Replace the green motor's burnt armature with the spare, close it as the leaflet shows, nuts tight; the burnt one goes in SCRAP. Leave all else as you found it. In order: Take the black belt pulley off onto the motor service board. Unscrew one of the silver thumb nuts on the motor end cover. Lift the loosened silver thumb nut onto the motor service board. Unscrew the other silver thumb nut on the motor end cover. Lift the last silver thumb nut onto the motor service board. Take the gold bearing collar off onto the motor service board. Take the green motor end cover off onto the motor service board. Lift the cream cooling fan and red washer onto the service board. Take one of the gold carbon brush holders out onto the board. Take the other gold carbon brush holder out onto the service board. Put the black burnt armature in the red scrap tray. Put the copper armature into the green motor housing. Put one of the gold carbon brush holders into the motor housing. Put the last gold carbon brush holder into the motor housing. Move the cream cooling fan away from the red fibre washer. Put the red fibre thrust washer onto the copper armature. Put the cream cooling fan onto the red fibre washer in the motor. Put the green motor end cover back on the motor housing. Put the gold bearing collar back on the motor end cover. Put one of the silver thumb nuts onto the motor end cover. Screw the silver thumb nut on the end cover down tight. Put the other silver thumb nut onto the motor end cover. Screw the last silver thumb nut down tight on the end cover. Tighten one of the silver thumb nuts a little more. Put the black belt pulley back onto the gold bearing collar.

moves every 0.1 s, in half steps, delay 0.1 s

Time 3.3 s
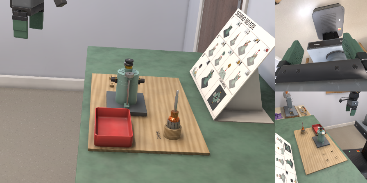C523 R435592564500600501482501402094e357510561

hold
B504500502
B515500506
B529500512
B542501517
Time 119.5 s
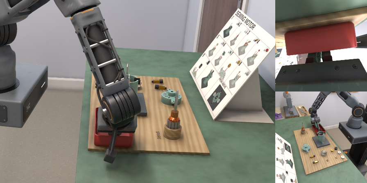C523 R501644525492570571401500489007e461543520

hold
R500502500500500500517
hold
hold
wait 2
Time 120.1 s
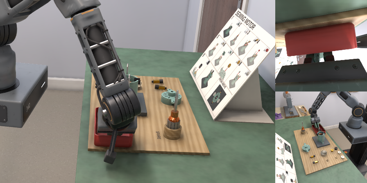C523 R501644525492570571401500489017e461543520

hold
R500490500
R500472500
R502454499495490494500
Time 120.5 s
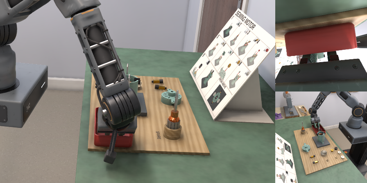C523 R501642525492570571401500489024e460541521

R504442499487470487500
R511436501483454481500
R522436503480448477500
R532440506480446475500
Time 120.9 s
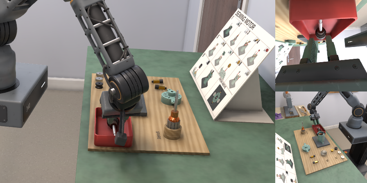C523 R502632525486576563405507470024e457535526

R540446510480446475500
R549454511479446476500
R556458510479446476500
R560464512479448476500
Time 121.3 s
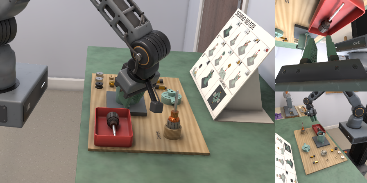C523 R510620527479588543427516433024e456530535

R563468512480448475500
R567474514480446475500
R569478515479446476500
R571484516479448476500
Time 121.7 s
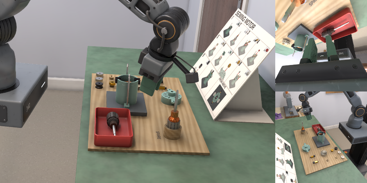C523 R523613530484596522462515409024e458529541

R568488516482450476500
R560496512484456479500
R543504510488468484500
R525506506493480490500
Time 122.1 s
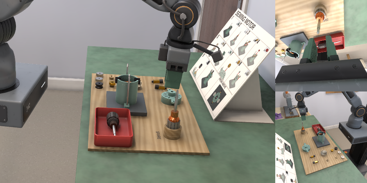C523 R538611533495600504500504400024e462532546

R510504503496492495500
R503500500
hold
hold
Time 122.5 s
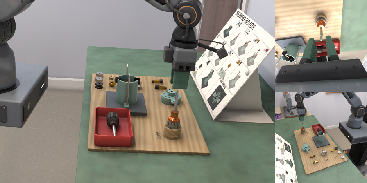C523 R541611534500600500509500400024e463532547

R499514498
R500530500
R502546499
R500554500
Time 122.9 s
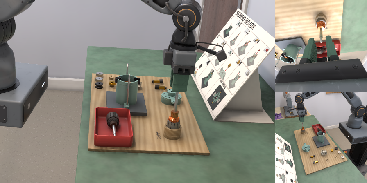C523 R541614534500600500508500400024e463533547

R500554500
R500548500
R500534500
R500520500
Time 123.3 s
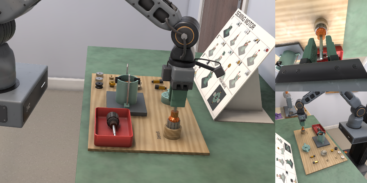C523 R541626534500600500508500400024e467537546

R500508500
hold
R500500500
R500500500500500500476
hold
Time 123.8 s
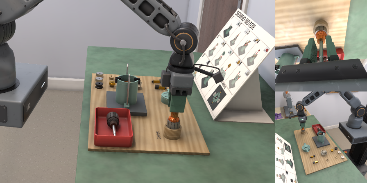C523 R541628534500600500508500400024e468538546

hold
hold
hold
hold
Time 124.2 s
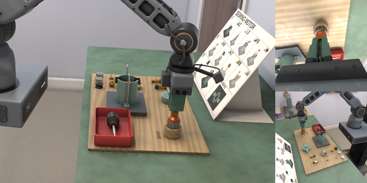C523 R541628534500600500508501400007e468538546

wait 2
R500482500
R500460500
R498432501
R492414509
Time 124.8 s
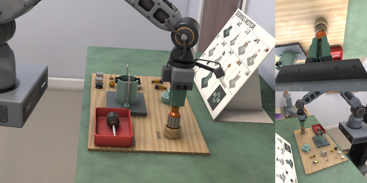C523 R541621534500600500508501400007e465535547

R476414531
R460424553
R448440567
R442452575
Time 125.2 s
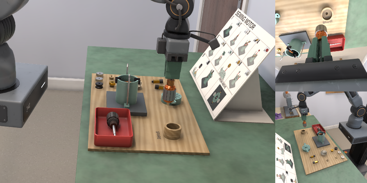C523 R535606542500600500508500400007e458527550

R438462580
R437468582
R435476583
R435484583
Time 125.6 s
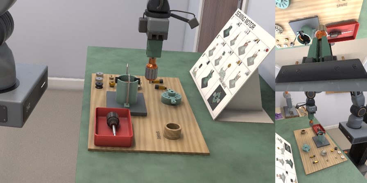C523 R520598561500600500508500400007e441517558

R437498582
R443512577
R459524555
R478528530
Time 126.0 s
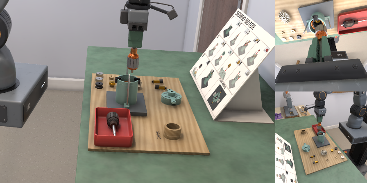C523 R509599575500600500508500400007e434514561

R490520510
hold
R500498500
hold
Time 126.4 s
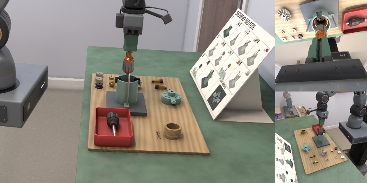C523 R507603577500600500508500400007e433514562

R500500500
R500512500
R500524500
R500536500
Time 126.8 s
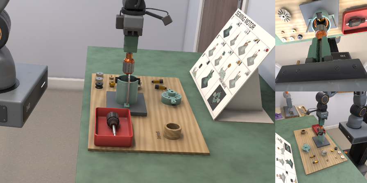C523 R507605577500600500508500400007e434514562

R500540500
R500540500
R500540500
R500536500
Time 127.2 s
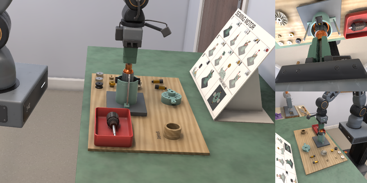C523 R507614577500600500508500400007e438516563

R500530500
R500516500
hold
hold
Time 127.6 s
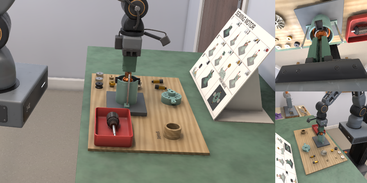C523 R507619577500600500508500400007e442518564

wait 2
R500500500
R500504500
R500508500
R500508500
R500508500
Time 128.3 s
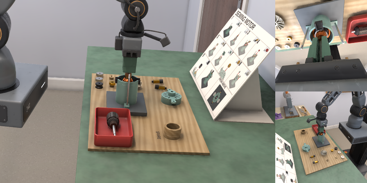C523 R507621577500600500508500400007e442518564

R499508498
R499510498
R500510500
R500508500
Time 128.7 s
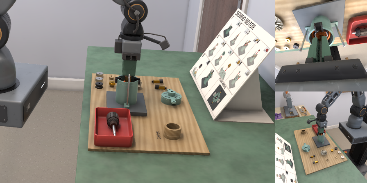C523 R507623577499600500508500400007e444519564

R500506500
R500504500
R500498500
hold
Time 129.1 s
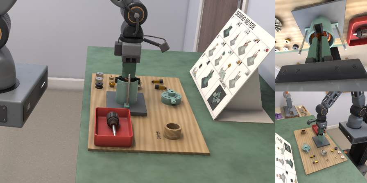C523 R507624577499600500508500400007e444519564

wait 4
R500498500500500500516
R500500500
hold
hold
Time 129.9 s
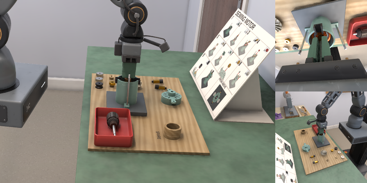C523 R507624577500600500508500400007e444519564

hold
hold
hold
R500488500
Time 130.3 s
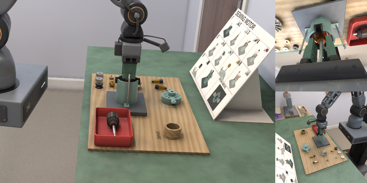C523 R507624577500600500508500400023e444519564

R500468500
R500438500
R501412502
R510414520500500503500
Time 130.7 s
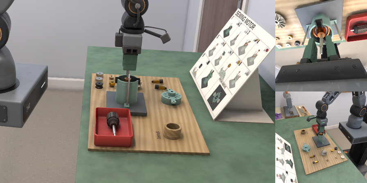C523 R507612577500600500508500400023e438516563

R525440546
R539480571499500506500
R547514585499500506500
R550542588499500506500
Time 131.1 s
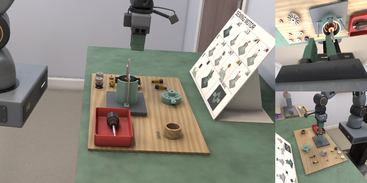C523 R513605588497600500508500400023e440517565

R549558586501500504500
R545570581501500504500
R542578574501500504500
R537588565
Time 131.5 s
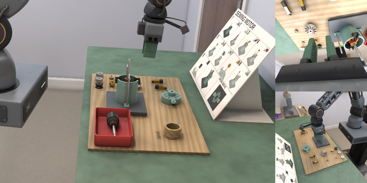C523 R523617606493600499508500400023e455528575

R530596555500500503500
R519584538501500504500
R510566520
R505542506
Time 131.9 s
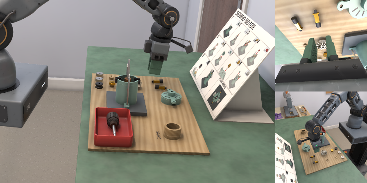C523 R528635616489599499508500400023e467542584

hold
hold
hold
R500502500
R500512500
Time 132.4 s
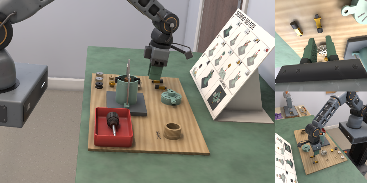C523 R529639617490599500508500400023e468545585

R502522499
R502532499
R500534500
R500528500
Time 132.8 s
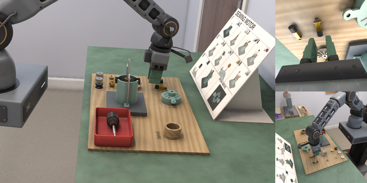C523 R529643617490599500508500400023e470547586

R500518500
R500508500
hold
hold
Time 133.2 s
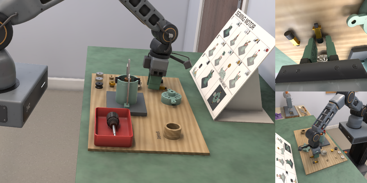C523 R529647617490599500508500400023e471550586

R500500500500500500476
hold
hold
hold
hold
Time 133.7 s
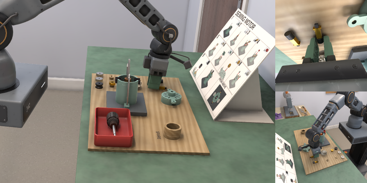C523 R529647617490599500508500400013e471550586

hold
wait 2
R500480500
R499458498
R491436492498500497500
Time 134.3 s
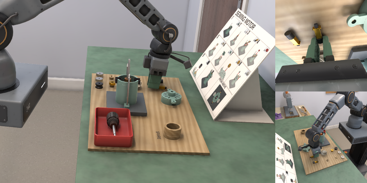C523 R529646617490599500508500400012e471549586

R481422482495498494500
R463416468494498489500
R447422455492498486500
R436434446490498487500
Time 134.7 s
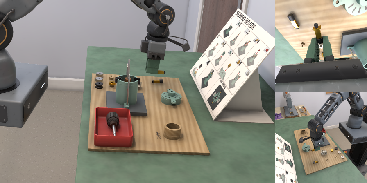C523 R523629612496600497509497400012e458532581

R432440441490498487500
R428446436490500487500
R426452433490500487500
R426460430490498487500
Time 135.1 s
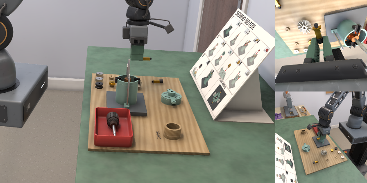C523 R511617601506599491509490401012e444521574

R427470428490498487500
R430488425490498487500
R437508425492498486500
R461540439492500486500
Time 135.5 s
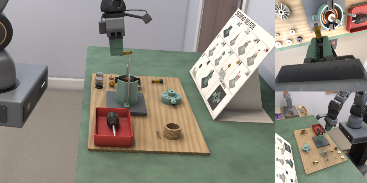C523 R495611585516598485509483402012e425512564

R487564457491500489500
R506564478494498492500
R511546491495498494500
R509522498
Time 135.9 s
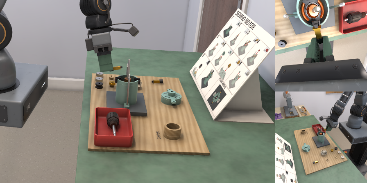C523 R491622576524595480508477403012e425512564

R506508501
hold
hold
R500508500
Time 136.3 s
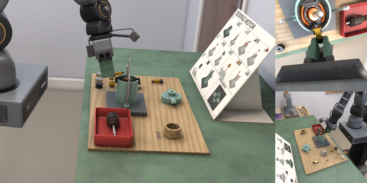C523 R492625575526594479508476403012e429513565

R500514500
R498512501504500499500
R498504504510502500500
R498502504522500503500
